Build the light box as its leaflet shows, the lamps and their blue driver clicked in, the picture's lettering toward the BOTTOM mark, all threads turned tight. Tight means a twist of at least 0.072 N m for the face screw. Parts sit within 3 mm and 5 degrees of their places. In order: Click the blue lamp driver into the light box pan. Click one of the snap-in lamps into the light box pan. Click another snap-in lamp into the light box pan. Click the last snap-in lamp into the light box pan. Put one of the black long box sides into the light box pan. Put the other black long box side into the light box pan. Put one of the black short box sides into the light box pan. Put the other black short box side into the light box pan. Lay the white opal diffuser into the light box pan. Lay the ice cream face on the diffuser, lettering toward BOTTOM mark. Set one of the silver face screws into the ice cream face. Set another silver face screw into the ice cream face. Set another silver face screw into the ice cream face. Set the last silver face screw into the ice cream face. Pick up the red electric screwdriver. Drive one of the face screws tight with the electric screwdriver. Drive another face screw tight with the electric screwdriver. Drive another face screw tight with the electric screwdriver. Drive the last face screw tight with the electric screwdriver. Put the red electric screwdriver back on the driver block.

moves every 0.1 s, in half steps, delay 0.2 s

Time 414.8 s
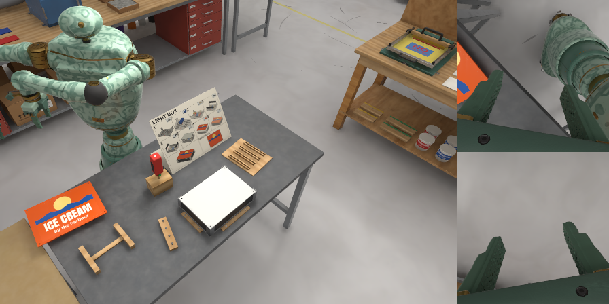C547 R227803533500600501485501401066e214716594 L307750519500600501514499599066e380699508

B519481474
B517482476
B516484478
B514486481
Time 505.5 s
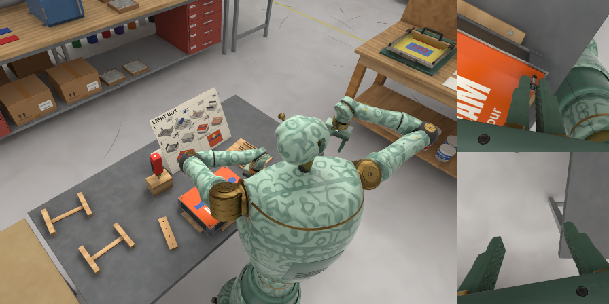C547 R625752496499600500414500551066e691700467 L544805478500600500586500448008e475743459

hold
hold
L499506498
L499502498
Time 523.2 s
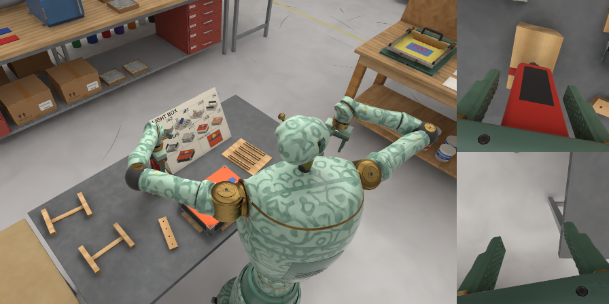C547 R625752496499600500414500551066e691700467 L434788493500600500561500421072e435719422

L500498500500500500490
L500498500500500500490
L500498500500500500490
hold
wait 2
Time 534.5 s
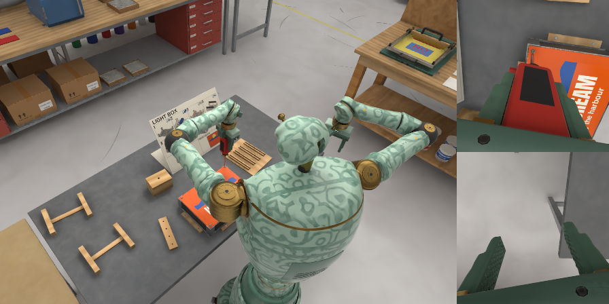C547 R625752496500600500414500551066e691700467 L512772513500600500564500423042e464714459

L499512498
hold
L498514501
hold
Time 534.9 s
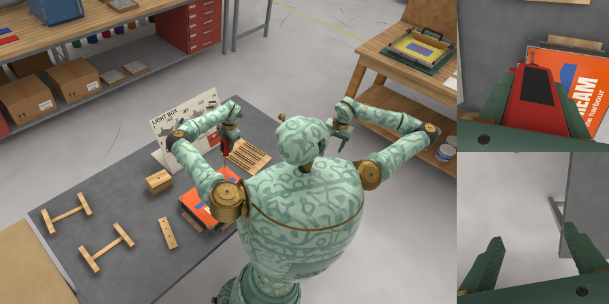C547 R625752496499600500414500551066e691700467 L512773513500600500564500423042e464714460

hold
hold
hold
hold
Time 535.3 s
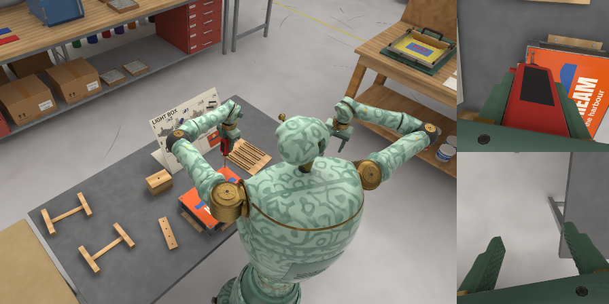C547 R625752496499600500414500551066e691700467 L512773513500600500564500423042e464714460

hold
hold
hold
hold
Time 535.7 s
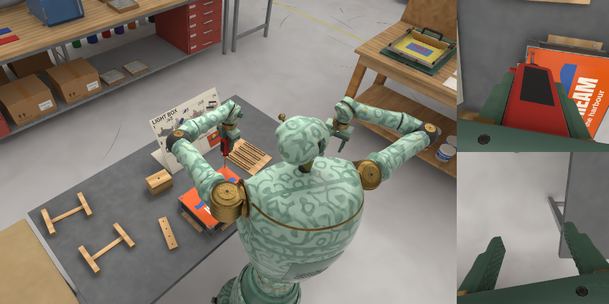C547 R625752496499600500414500551066e691700467 L512773513500600500564500423042e464715460

hold
L499512498
hold
hold
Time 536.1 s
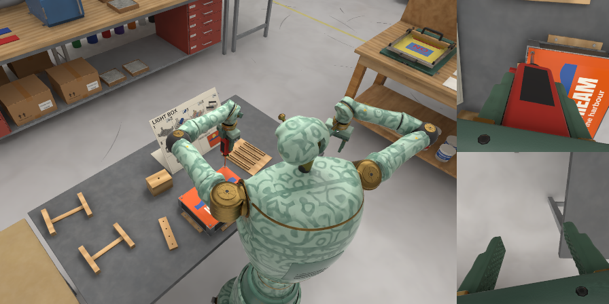C547 R625752496499600500414500551066e691700467 L512773513500600500564500423042e464715460

hold
hold
hold
hold
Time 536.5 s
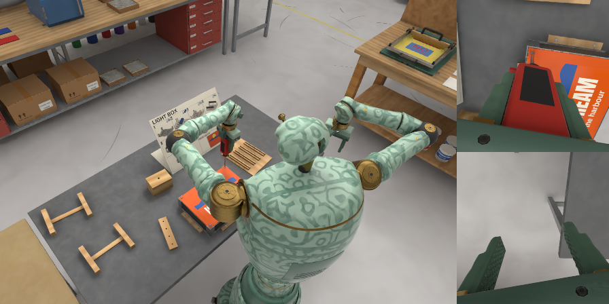C547 R625752496499600500414500551066e691700467 L512773513500600500564500423042e464715460

hold
L498510501
hold
hold
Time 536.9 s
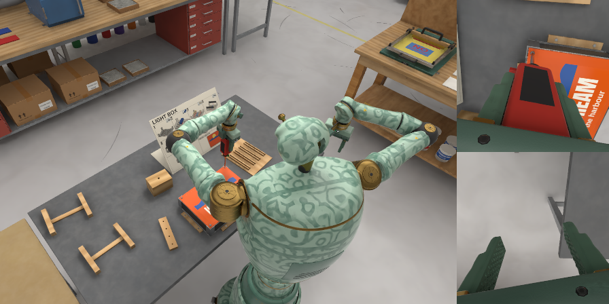C547 R625752496499600500414500551066e691700467 L512774513500600500564500423042e464715460

L499510498
hold
hold
hold
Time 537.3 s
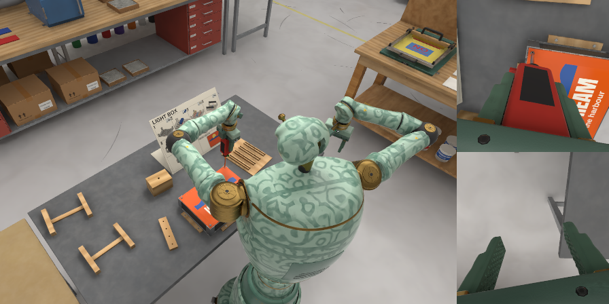C547 R625752496499600500414500551066e691700467 L512774513500600500565500424042e464715460

hold
hold
hold
hold
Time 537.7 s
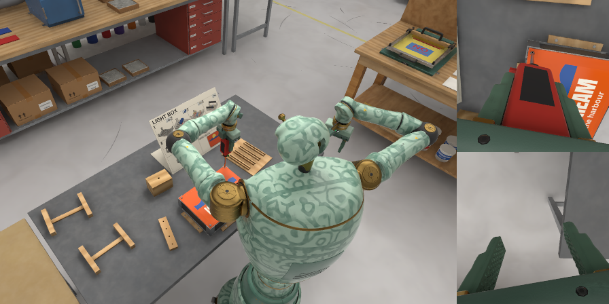C547 R625752496499600500414500551066e691700467 L512774513500600500565500424042e464715460

hold
hold
L499506498500504500500
L500500500500502500500
L498498501500500500500
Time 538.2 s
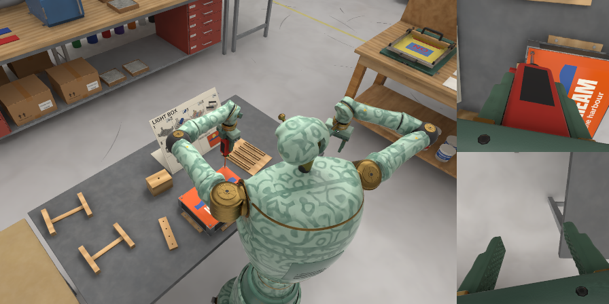C547 R625752496499600500414500551066e691700467 L512774513500600500566500425042e464715460

L499494498502498499500
L499492498502498499500
L500492500500498500500
L500490500500498500500
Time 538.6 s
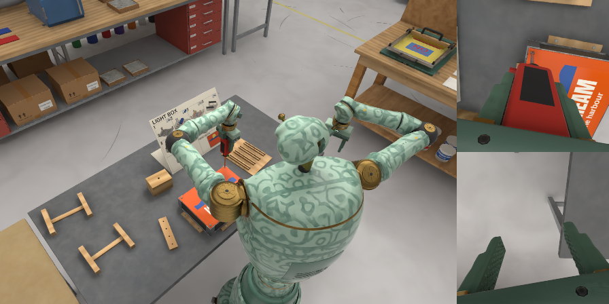C547 R625752497499600500414500551066e691700467 L512774513500600500567500425042e464715459

hold
L499496498500498500500
hold
hold
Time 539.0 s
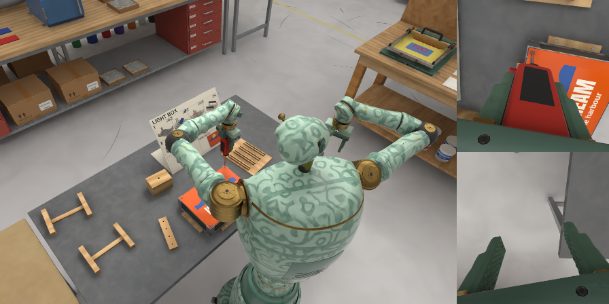C547 R625752497499600500414500551066e691700467 L512773513500600500567500426042e464715459

hold
L521484476
L545474451
L558478436
L562492428
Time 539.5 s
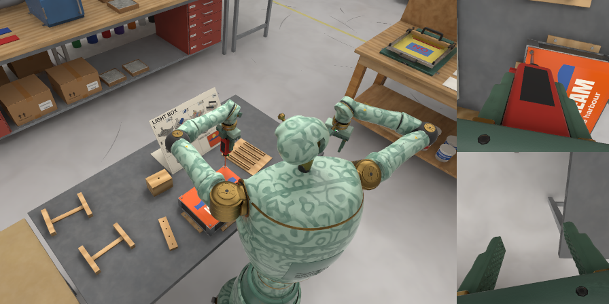C547 R625752497500600499414500551066e691700467 L513772512500600500568500427042e464714459

L564498428
L564498428
L563498426
L563496426e524518515
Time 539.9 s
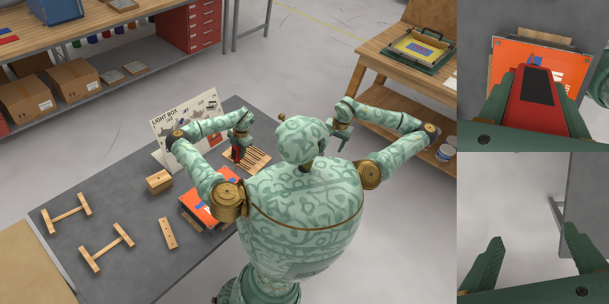C547 R625752496499600499414500551066e691700467 L526770497500600500568500426042e464714460

L564496428
L560498433
L538498457500500500500
L515498482
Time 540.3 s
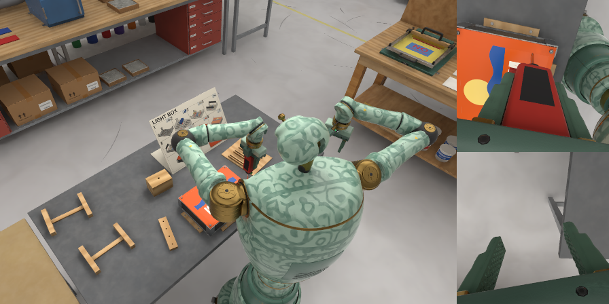C547 R625752496500600499414500551066e691700467 L539770482500600500568500427042e470717463

hold
hold
hold
hold
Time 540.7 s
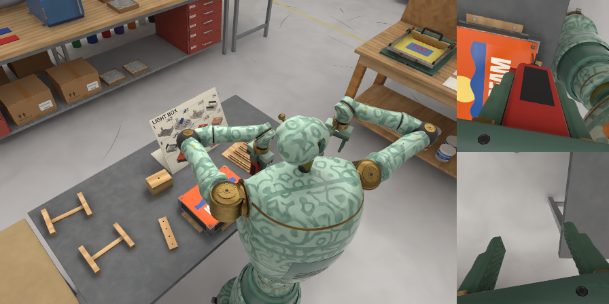C547 R625752496499600500414500551066e691700467 L544770477500600500568500426042e473718465

L506504506
L511512513
L510512509
L505508503
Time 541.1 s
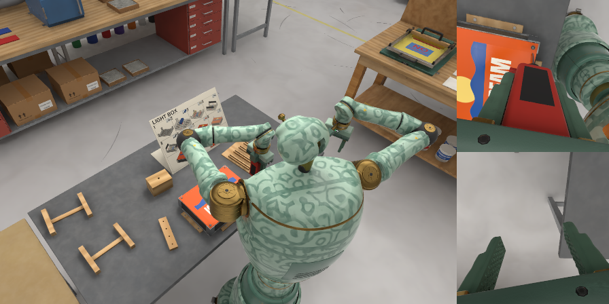C547 R625752496499600500414500551066e691700467 L544770477500600500568500427042e474718465

L502504499
L501502502
L501504502
L503508501
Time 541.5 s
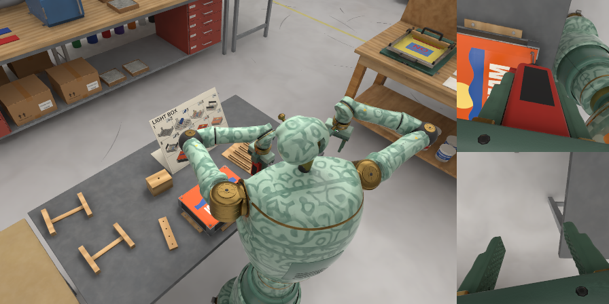C547 R625752496499600500414500551066e691700467 L546773479500600500568500427042e475719466

L502510499
L500512500
L501514502
hold
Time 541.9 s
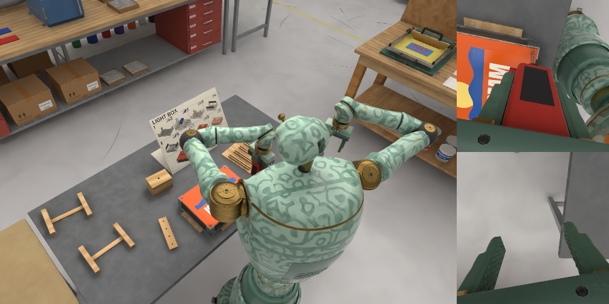C547 R625752496499600500414500551066e691700467 L546773479499600499568500427042e476719466

hold
hold
hold
hold
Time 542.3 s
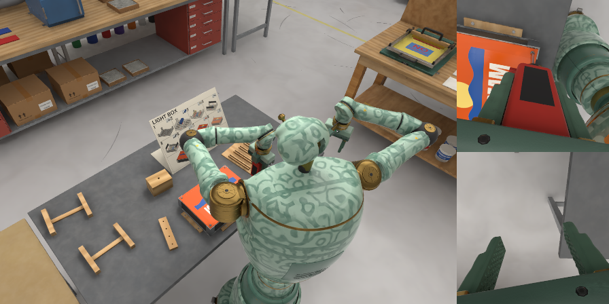C547 R625752496499600500414500551066e691700467 L546773479499600499568500427042e476719466

hold
hold
hold
hold
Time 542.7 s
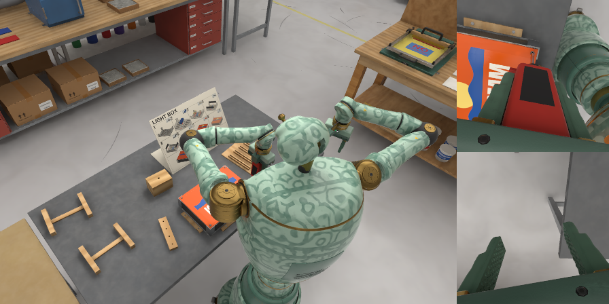C547 R625752496499600500414500551066e691700467 L546773479499600499568500427042e476719466

L500512500
hold
L501512502
hold
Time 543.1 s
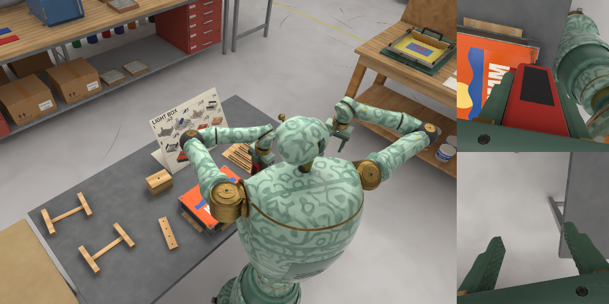C547 R625752496499600500414500551066e691700467 L546774479499600499568500427042e476720466

hold
hold
hold
hold
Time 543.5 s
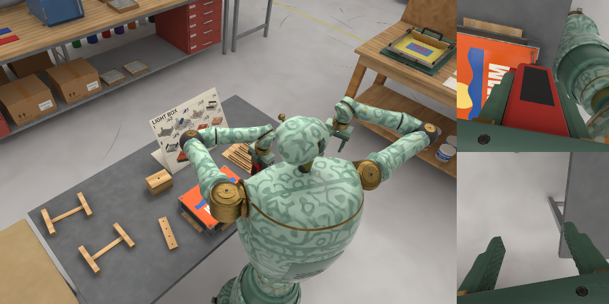C547 R625752496499600500414500551066e691700467 L546774479499600499568500427042e476720466

hold
hold
hold
hold
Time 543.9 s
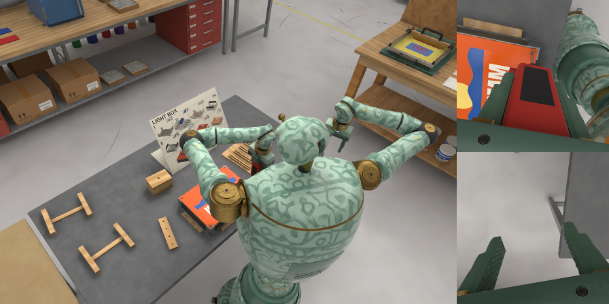C547 R625752496499600500414500551066e691700467 L546774479499600499568500427042e476720466

L500510500
hold
hold
L501510502
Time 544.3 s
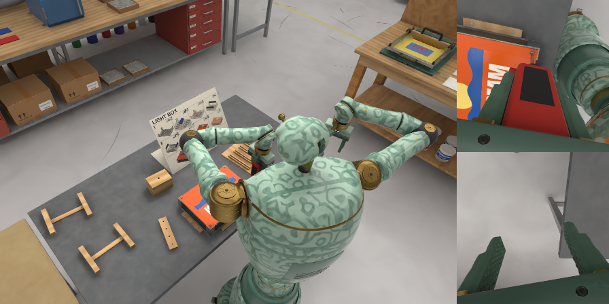C547 R625752496499600500414500551066e691700467 L546774479499600499568500427042e476720466

hold
hold
hold
hold
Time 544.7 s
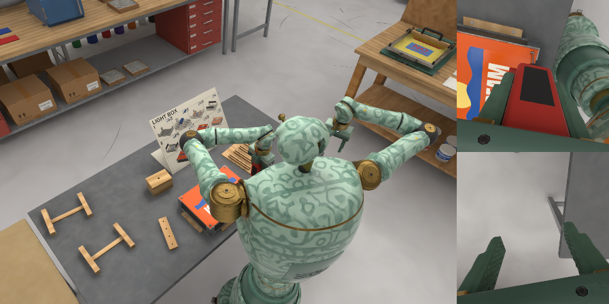C547 R625752496499600500414500551066e691700467 L546774479499600499569500428042e476720466

hold
L501506502501504497500
L501500502501502497500
L500496500501500497500
L502494499504498499500
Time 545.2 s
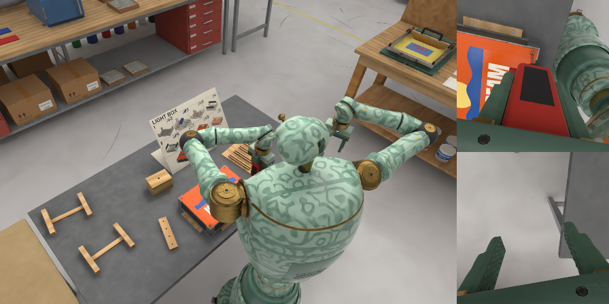C547 R625752496499600500414500551066e691700467 L546774479499600499569500428042e476720466

L502492499504498499500
L503490501502498499500
L501492502501498497500
L500496500
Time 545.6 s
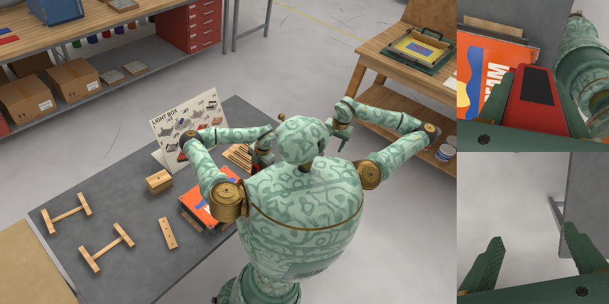C547 R625752496499600500414500551066e691700467 L546774479499600500570500429042e476720466

L499496498500498500500
hold
hold
hold
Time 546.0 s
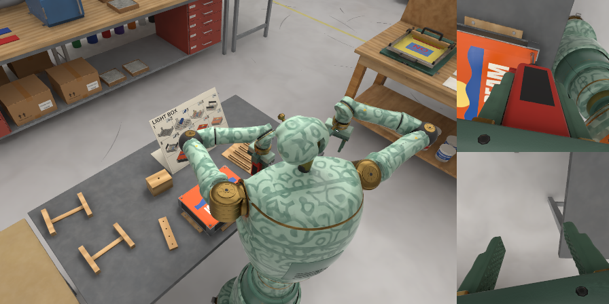C547 R625752496499600500414500551066e691700467 L546773479500600500571500430042e475720466

L500474500
L500448500
L500434500
L499440498
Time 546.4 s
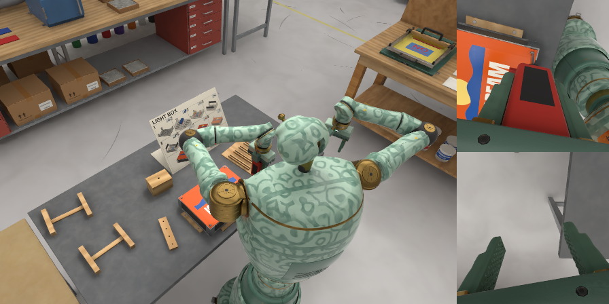C547 R625752497499600499414500551066e691700467 L546770479500600500572500430042e475719466

L499462498
hold
hold
hold
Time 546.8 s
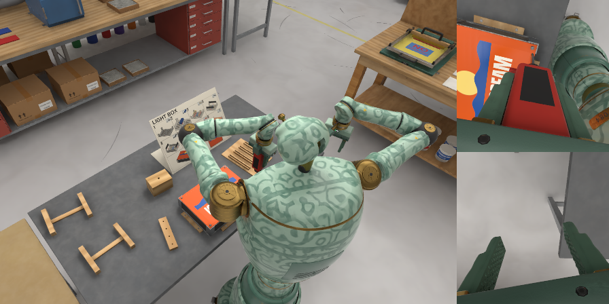C547 R625752496499600500414500551066e691700467 L546760479500600500571500430042e475711466

B499502499
B496506496
B491511493
B486517490
B482524486
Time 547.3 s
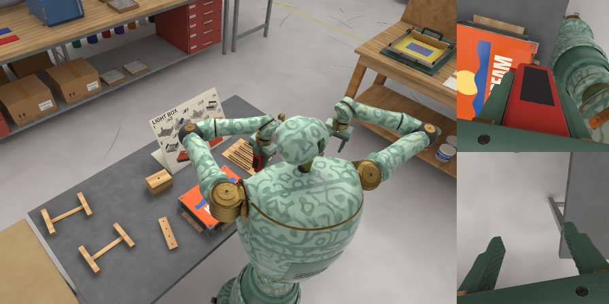C547 R625752496499600499414500552066e690700465 L546760478500600500571500430042e475711465

L499496496 B479529483
B476534480
B473538478
B470540477
